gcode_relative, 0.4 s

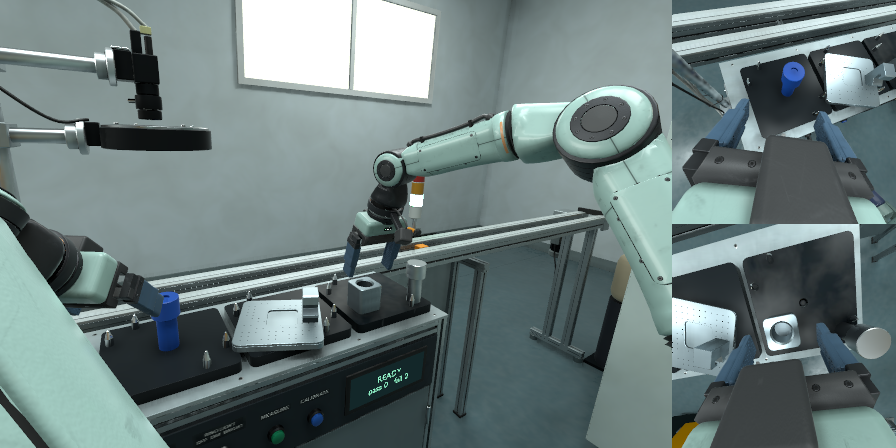R 486 -187 967, 30 -1 -95, -3 -100 0, 88. L 440 265 1008, 65 -35 -68, -48 -88 0, 94. Camera -56 225 1233, 83 -50 -25, -51 -86 3

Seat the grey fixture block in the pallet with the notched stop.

T1 G91 G1 X2.2 Y4.3 Z-36.2 A0.0 B0.0 C0.8 S88.0
